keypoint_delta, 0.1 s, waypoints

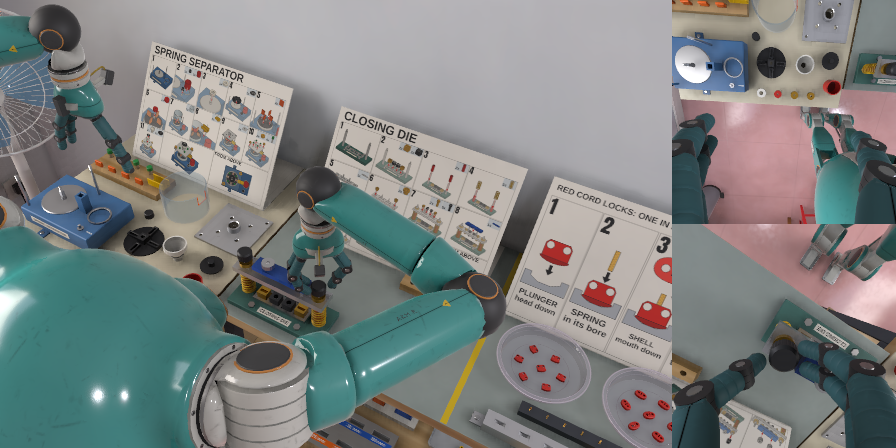R -11 856 713, 0 100 0, -100 0 -10, 31, tips 0 -26 145, 12 22 147, -12 22 146. L -416 666 852, 0 100 0, 87 0 -49, 126, tips 0 75 145, 12 -74 147, -12 -74 147. Base. Camera 1794, 2 70 71, 100 -3 0

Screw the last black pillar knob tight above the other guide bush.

R500500499494500528505500474t500501500i500503500m500501500 L500500498500500504500499504 B500499500
